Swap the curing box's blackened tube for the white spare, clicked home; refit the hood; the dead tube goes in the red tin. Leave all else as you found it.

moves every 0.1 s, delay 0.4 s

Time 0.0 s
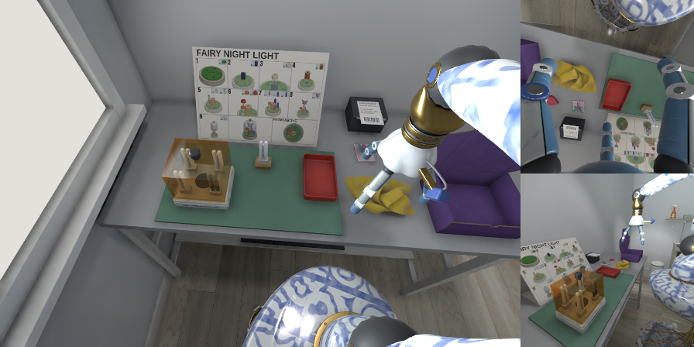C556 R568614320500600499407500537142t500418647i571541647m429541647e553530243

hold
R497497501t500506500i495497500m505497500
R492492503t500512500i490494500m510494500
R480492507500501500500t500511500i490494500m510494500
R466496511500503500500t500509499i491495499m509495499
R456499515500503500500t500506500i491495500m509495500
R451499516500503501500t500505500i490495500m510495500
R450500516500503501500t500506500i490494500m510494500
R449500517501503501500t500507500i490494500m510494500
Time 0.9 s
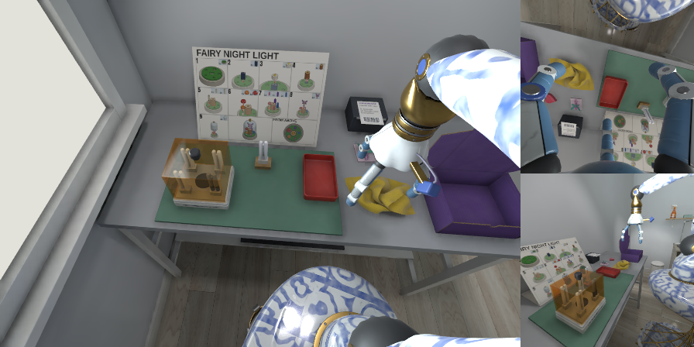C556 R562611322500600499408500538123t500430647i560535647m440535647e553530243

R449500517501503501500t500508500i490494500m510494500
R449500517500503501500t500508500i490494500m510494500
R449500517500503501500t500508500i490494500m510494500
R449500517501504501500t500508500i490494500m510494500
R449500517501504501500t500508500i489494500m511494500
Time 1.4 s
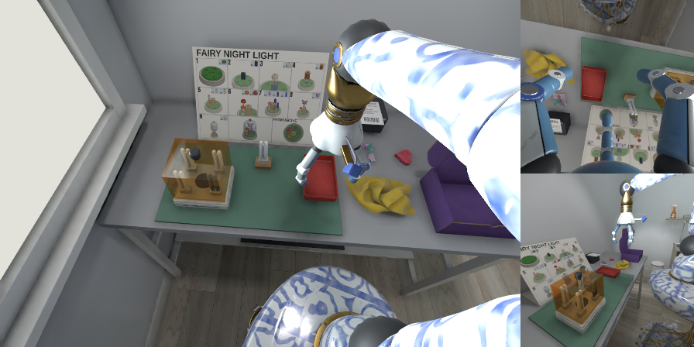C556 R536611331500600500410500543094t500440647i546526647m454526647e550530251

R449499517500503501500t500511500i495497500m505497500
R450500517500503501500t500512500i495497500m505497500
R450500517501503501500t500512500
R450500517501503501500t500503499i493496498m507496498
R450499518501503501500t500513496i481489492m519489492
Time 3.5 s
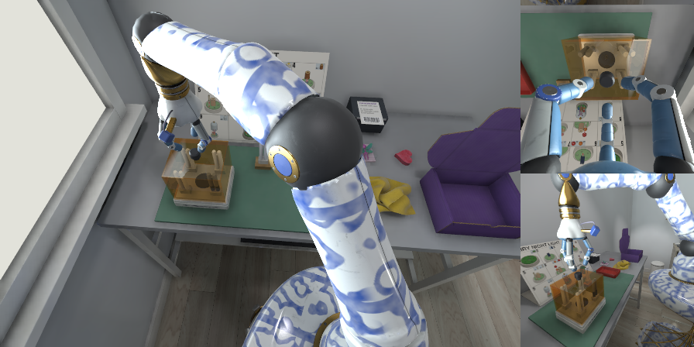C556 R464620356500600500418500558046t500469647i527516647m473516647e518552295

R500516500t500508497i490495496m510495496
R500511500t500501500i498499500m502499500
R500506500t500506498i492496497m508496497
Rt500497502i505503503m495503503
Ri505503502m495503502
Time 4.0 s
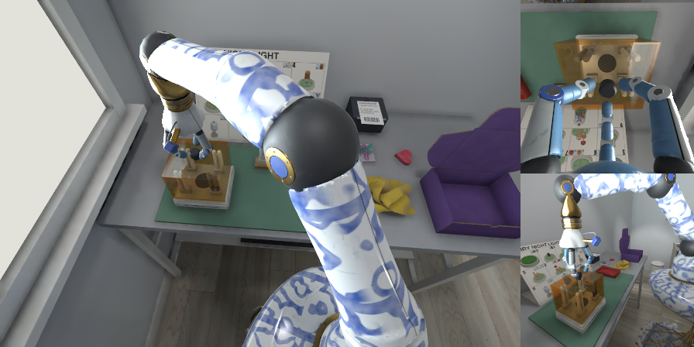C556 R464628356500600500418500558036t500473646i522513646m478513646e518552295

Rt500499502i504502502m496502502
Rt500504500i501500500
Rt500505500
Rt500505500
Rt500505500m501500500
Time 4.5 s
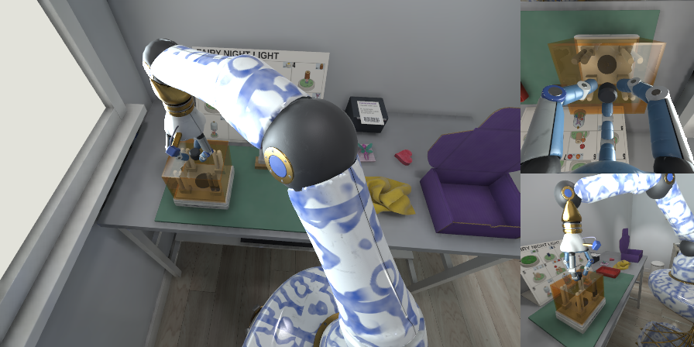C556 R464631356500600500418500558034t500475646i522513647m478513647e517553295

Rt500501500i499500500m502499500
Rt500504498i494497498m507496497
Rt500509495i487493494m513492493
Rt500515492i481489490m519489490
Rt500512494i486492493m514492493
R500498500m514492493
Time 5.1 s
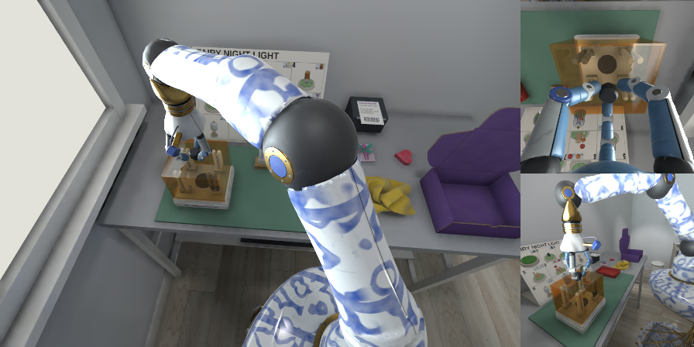C556 R464631356500600500418500558030t500481647i522512646m478513647e518553295

R500492500
R500485500i486492493m515492493
R501481499t500512494m515491492
R501481499t500513494i484491492m516491492
R500487500m516490491
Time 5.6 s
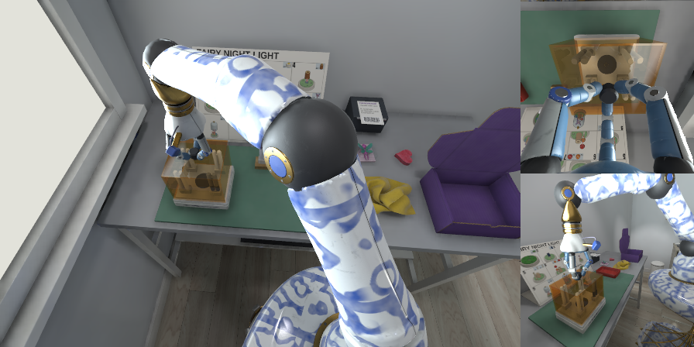C556 R464631356500600500418500558022t500483645i518510645m482510645e518553295

hold
Ri484491491
hold
R501497500
R501490500
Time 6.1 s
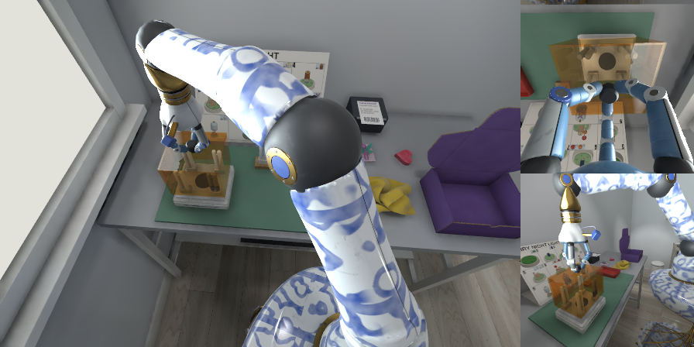C556 R464623356500600500418500558022t500483645i518510645m483510645e518552294

R501481499
R501468499
R502457499
R511452496
R521455492
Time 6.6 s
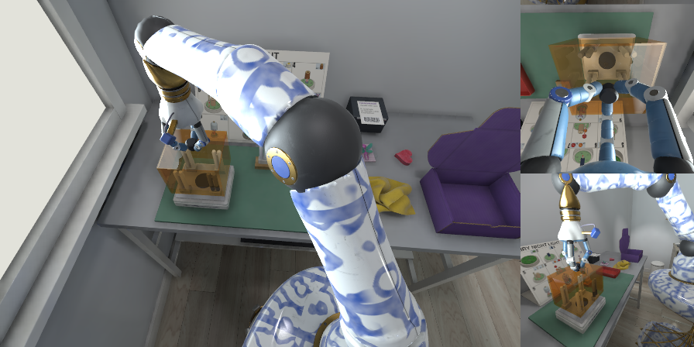C556 R464621356500600500418500558022t500483645i518510645m483510645e518552294

R534468487
R544482483
R550492481
R550497481
R550501481
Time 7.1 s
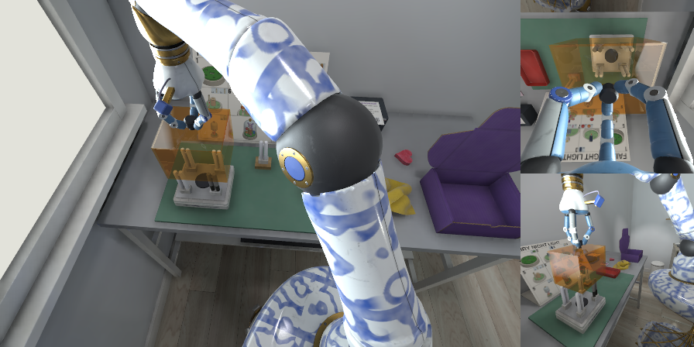C556 R470599354499600501418499558022t500483645i517510645m483510645e521549292

R550504481500501499500
R548512482
R542522484
R533535489
R523544492
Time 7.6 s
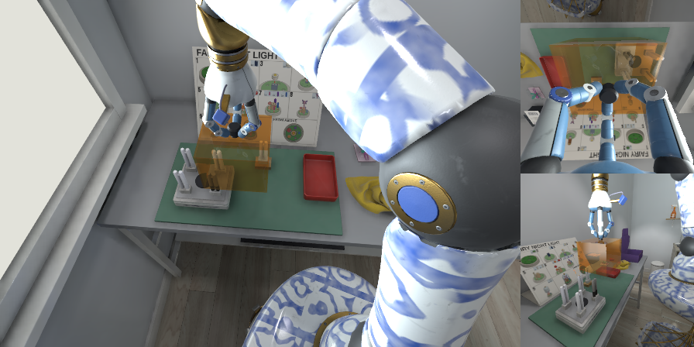C556 R496597344499600501419499558022t500483646i517510645m483510645e537535275

R512549496
R505550498
R501546500
R500541500
R500530500
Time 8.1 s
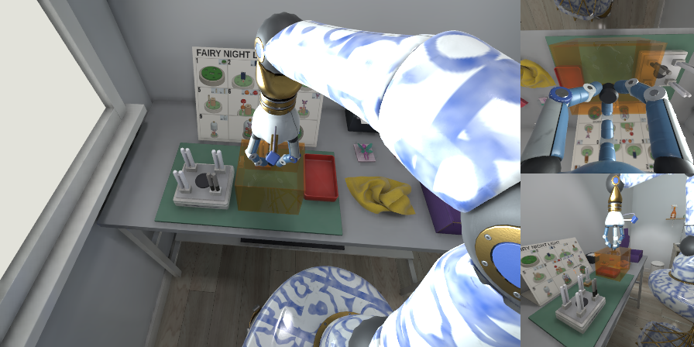C556 R513615337499600500419499558022t500483646i517510645m483510645e545531264

R500519499
R500512499
R500509500t500510495i488493494m512493494
R500505500t500503498i496498498m504497498
Rt500499500i501500500m499500500
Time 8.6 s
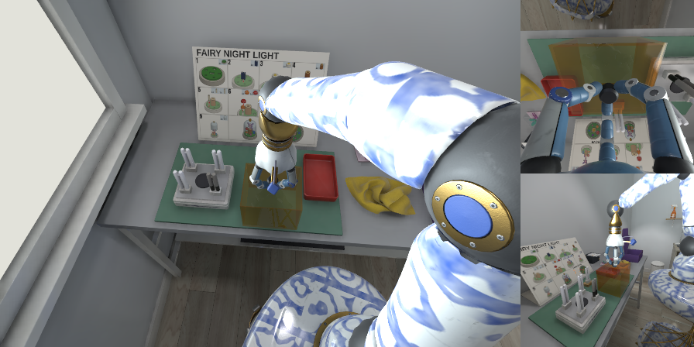C556 R514636337500600500419500559022t500483646i517510645m483510645e543533271

R500502500t500499500i501501500m499501500
Rt500498500i501501500m499501500
Rt500498500i502501500m498501500
Rt500496500i503502500m497502500
Rt500497500
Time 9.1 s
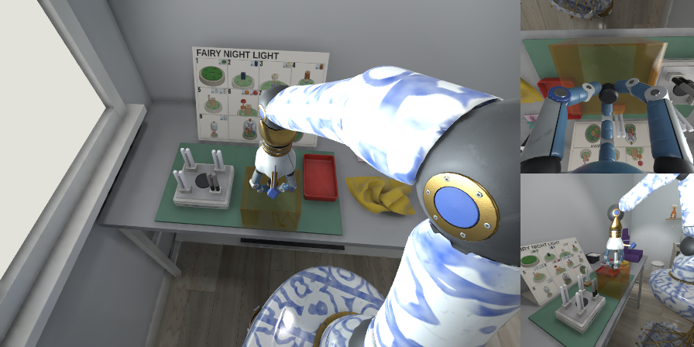C556 R514639337499600501419499559025t500482646i519510645m481510645e542534272

Rt500495501i502501501m498501501
Rt500496501
Ri501501501m499501501
Rt500498500
hold
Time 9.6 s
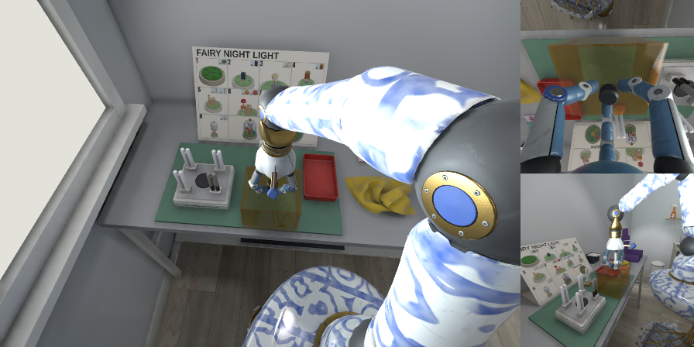C556 R514640337500600500419499559032t500478646i522512645m478512645e542534273

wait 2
R500491500
R497481500
R487472502
R474470505
R460479509
R450491511
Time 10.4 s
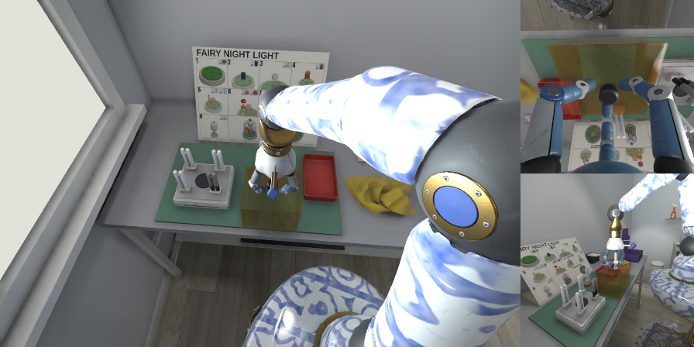C556 R514638337500600500419499559037t500473646i523513646m477513646e542534272

R445499512499499500500
R446501512e472515524
R450506511
R457511509
R473515506
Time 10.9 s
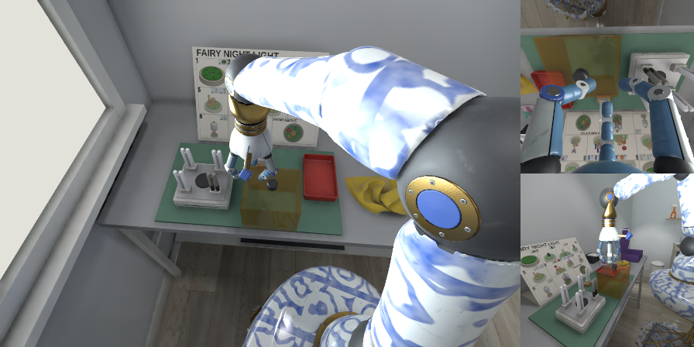C556 R498627341500600500419500559037t500473646i523513646m477513646e538535275

R487515503
R497510501
hold
hold
hold
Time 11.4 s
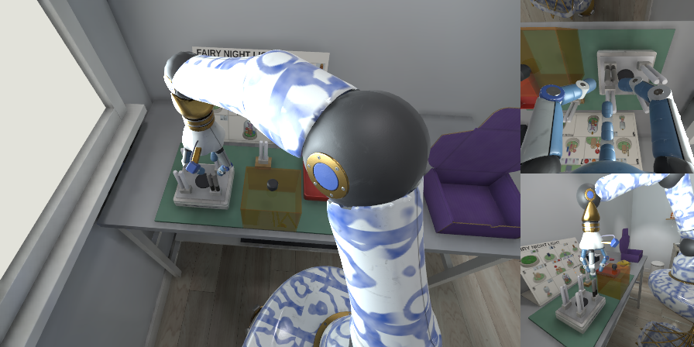C556 R475631346501600499418501558037t500473646i523513646m477513646e526543286

R500506500t500501500i499499500m501499500
R500514500t500506498i493496497m508495497
R500519500t500501500i499499500m502499500
R500520500t500507498i492495497m508495497
R500517500t500498501i502502502m497502502
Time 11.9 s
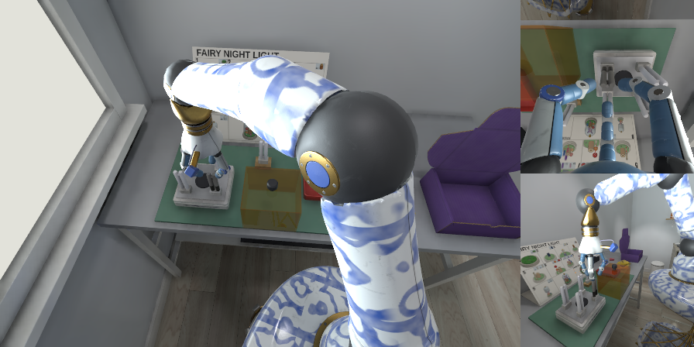C556 R474634346500600500418500558037t500473646i523513646m477513646e525544287

R500512500i503502502
R500506500m495503502
hold
hold
Rt500502500i497498500m503498500
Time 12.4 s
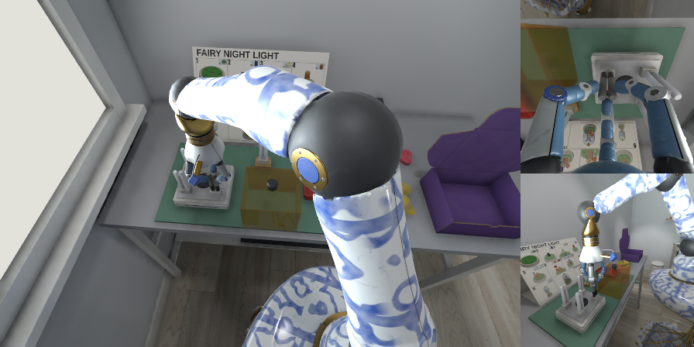C556 R474643346500600500418500558025t500479645i517510645m483510645e523546290

Rt500504500i495497500m505497500
Rt500504500
Rt500504500i495497500m505497500
Rt500504500i495497500m505497500
Rt500504501i499499500m505497500
Rt500499500i500500499m505497500
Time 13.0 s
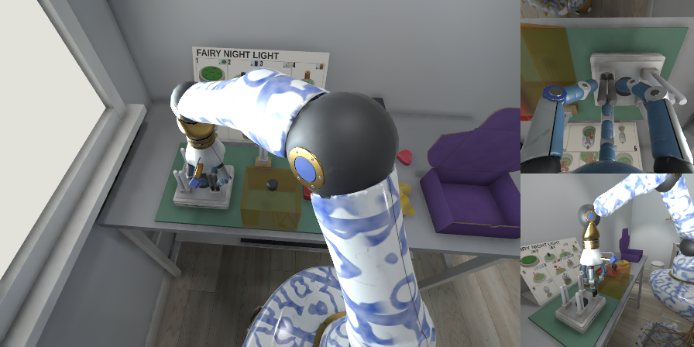C556 R474644346500600500418500558029t500477646i519511647m481511647e523547290

Rm505497500
Rm505497499
Rm505497500
Rm505497500
Rt500503499i495497498m504498498
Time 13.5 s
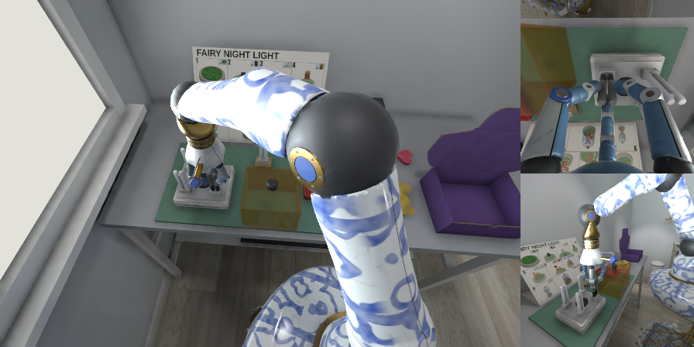C556 R474644346500600500418500558019t500481647i517510647m488507647e523546290

Rt500509496i487493494m511494492
Rt500515493i481489489m518490486
Rt500510495i485492492m514492490
R501497499t500509496
R501494499m513493491
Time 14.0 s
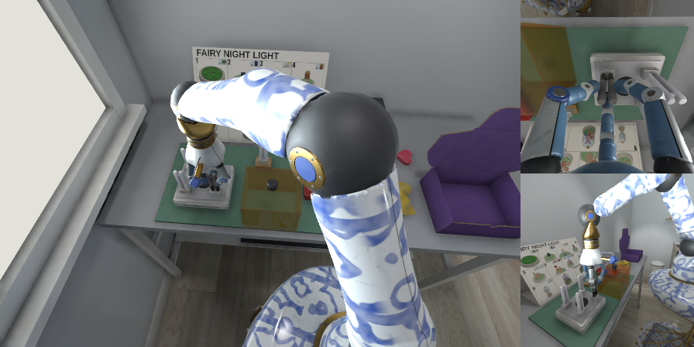C556 R474644346500600500418500558016t500480646i517509647m493504647e523547290

R500490500t500510496i485492492m514492490
R500487500t500511495i483491491m516491489
R500489500500499500500t500509496i486493492m513493491
R501490500
R501493500i486493493
R500497500i487493493
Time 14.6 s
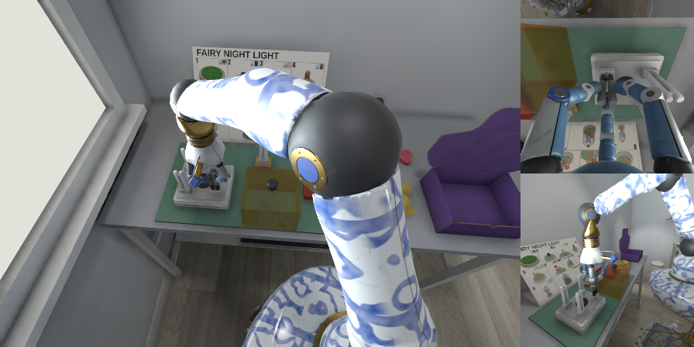C556 R474642346500600500418500558013t500482645i515509646m493504646e523546289

hold
hold
R501491500
R502481500
R507468500
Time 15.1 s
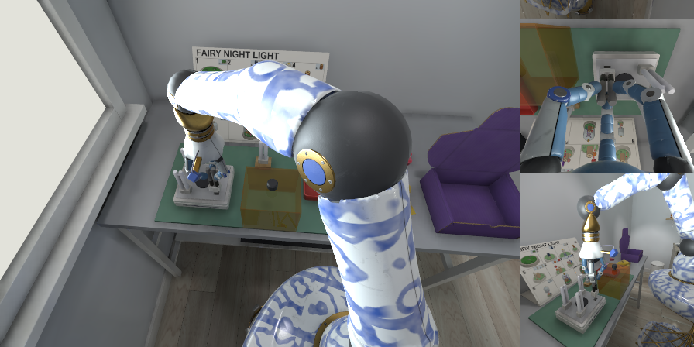C556 R474638346500600500418500557013t500482646i515509646m493504646e524545288

R513461500
R525461501t500510495i485492492m514493491
R537467501t500512495i484491491m516492490
R547477501500500499500t500513494i482490489m518491488
R551487501t500514493i481490488m519490487
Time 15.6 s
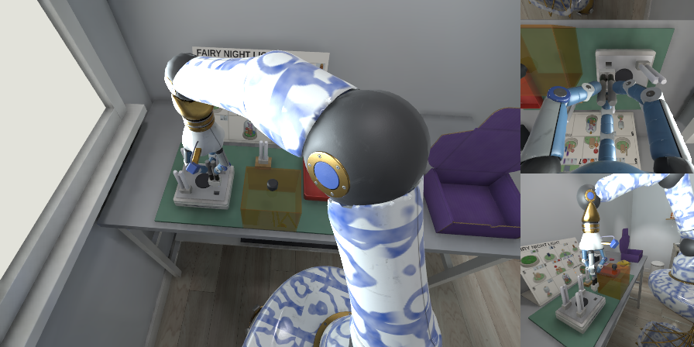C556 R476629346500600500418500557013t500482646i515509646m493504646e526543286

R553495502
R554499502i481490489
R554500502
R554500502
R554500502500500498500
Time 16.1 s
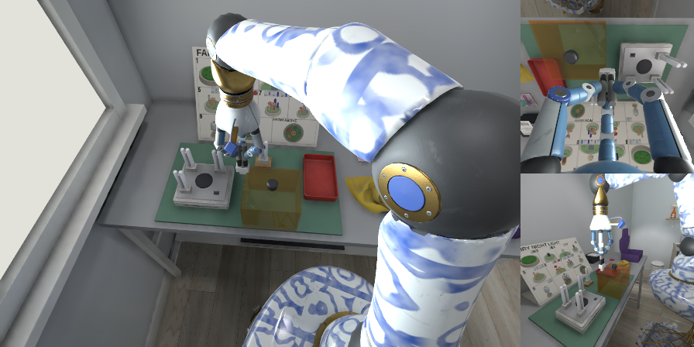C556 R498616346500600501418499557013t500482645i515509646m493504646e537536277

R554501502
R553506502
R550512502
R544524502
R537534502
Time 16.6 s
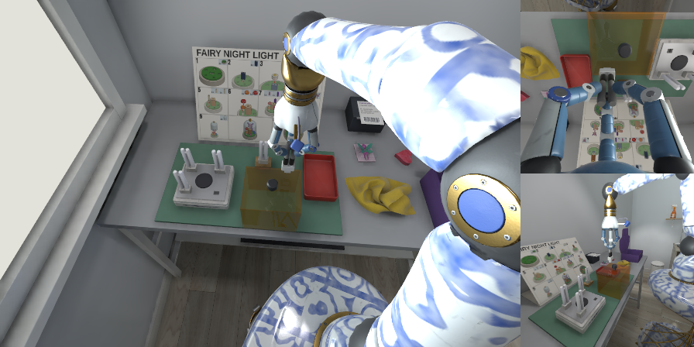C556 R526616347500600501418500557013t500482645i515509646m493504646e545533270

R524540501
R513541500
R505532500
R502521500
R500509500t499513494i480491489m519491488
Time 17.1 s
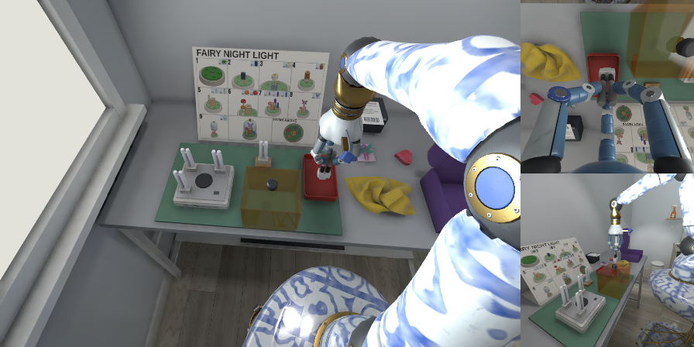C556 R550628348500600500418500557012t500482645i515509646m493504646e550533271

Rt499509496i486494493m514494492
Rt499509496
R500500500t499509496
R500501500t499509496
R499506498501500500500
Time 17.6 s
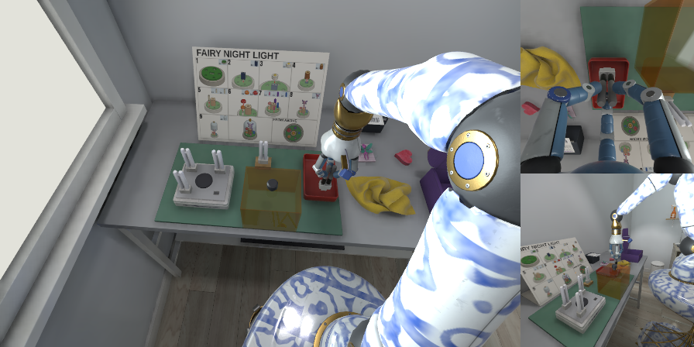C556 R552640348501600500418501557013t500482645i514509646m493504646e550535277

R499513497502500500500
R499519497
R499521498501501500500
R499518499
R500512500t499507497i489495495m511495494
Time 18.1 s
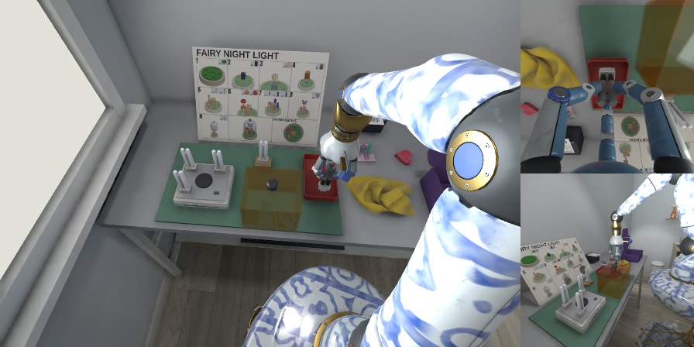C556 R552642347501600501418500557013t500482645i515509646m492504646e550535277

R501506503t500502499i496498498m504498498
R501503507499500501500t500499500i501500500m499500500
R501504509t500499500i501501500m499501500
R501505510499500501500t500498500i501501500m498501500
R501505510499500500500t500498500i502501500m498501500
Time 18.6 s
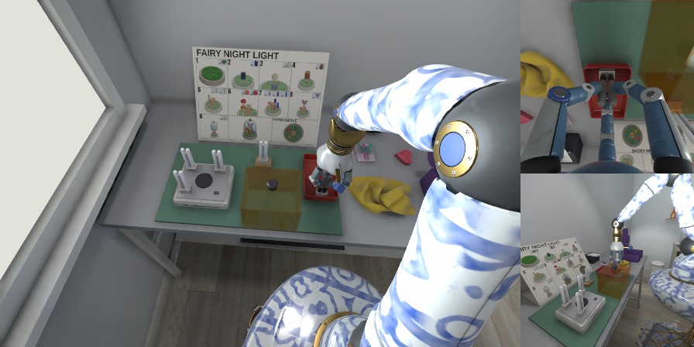C556 R551650347501600503418499558013t500482645i515509646m492504646e550536281

R502506511499500500500t500494500i505503500m494504500
R502509514t500491501i508504501m487508500
R501511518t500493501i506503501m487508500e497510518
R501513519t500498501m491505500
R501513519
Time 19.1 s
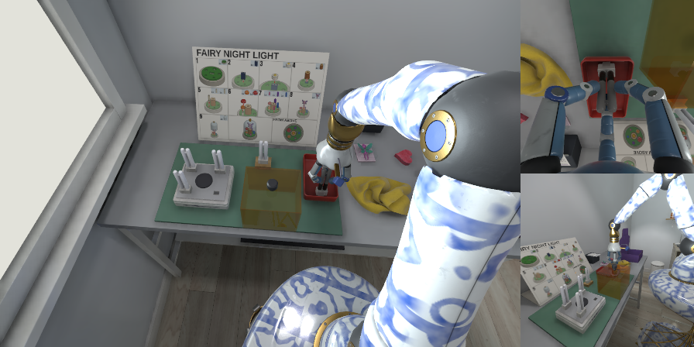C556 R552652352500600500418500558019t500479646i517511646m489506647e551539286

R502514517i501500500
R501515515
R501516511
R501516508
R501515506
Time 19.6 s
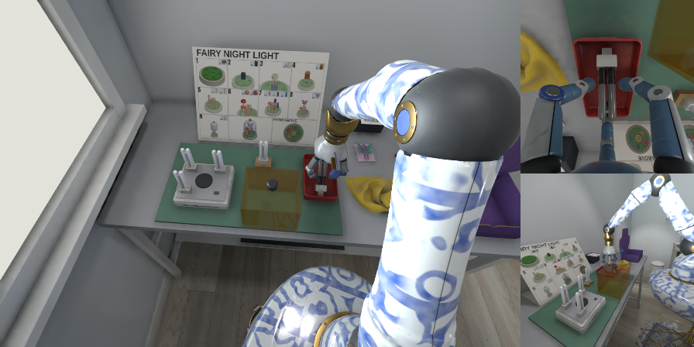C556 R553659361500600500418500558039t500472647i524514647m476514647e550545296

R500513506
R500509507
R501505508
R501499508500501501500
R501493507
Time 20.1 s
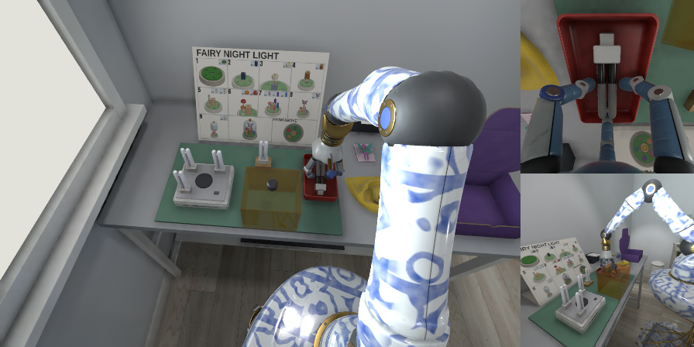C556 R553667366501600500418500558039t500473647i524514647m476514647e550551303

R501489507
R500488507
R500493504
R500497501
hold
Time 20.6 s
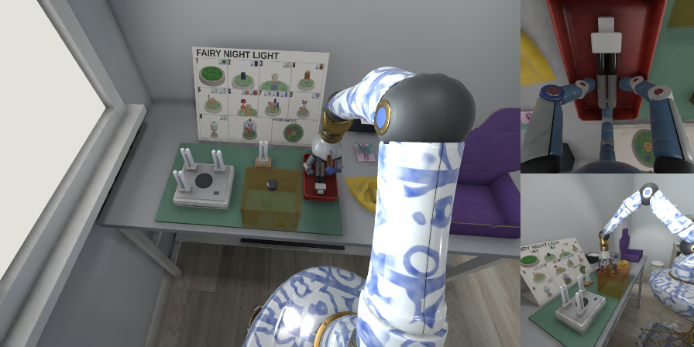C556 R554667370500600500419500558039t500473647i524514647m476514647e551553306

R500500500
R500499500
R500492500
R500482500
R498469500
R495459500500499500500
R487456501
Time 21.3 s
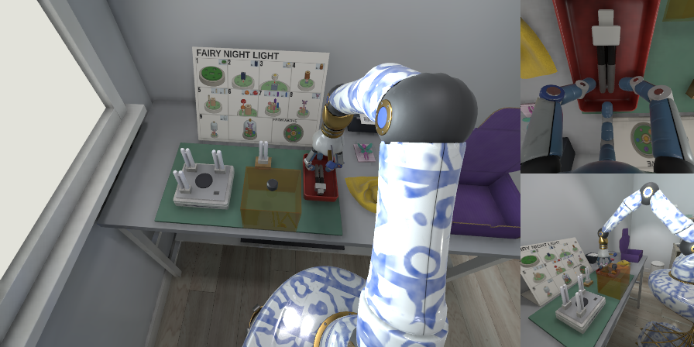C556 R554665372500600500419500558039t500473647i524514647m476514647e551553306

R479458502500497499500
R472467504500492499500
R467477504499486500500
R461487505499483500500
R456493506500483500500
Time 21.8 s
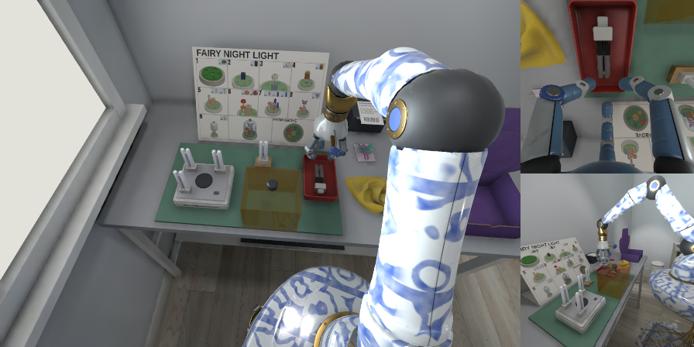C556 R551648372500600501418499558039t500473647i524514647m476514647e550547299

R451497506500483500500
R450499507500483501500e481510510
R454501506500484501500
R462501504500487500500
R476504503501492500500
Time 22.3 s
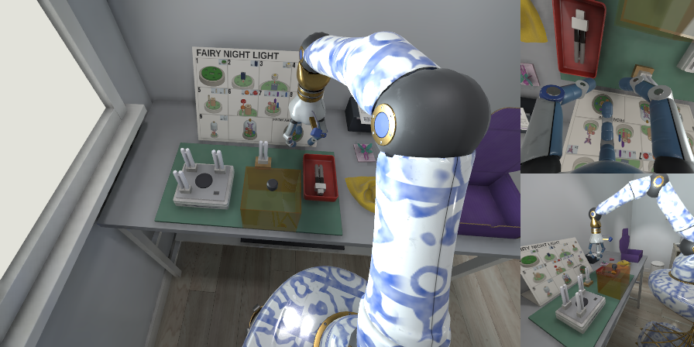C556 R533637375500600500407500537039t500473647i524514647m476514647e545547298

R487508502501496501500
R495506501
hold
R500500499500500500500
hold
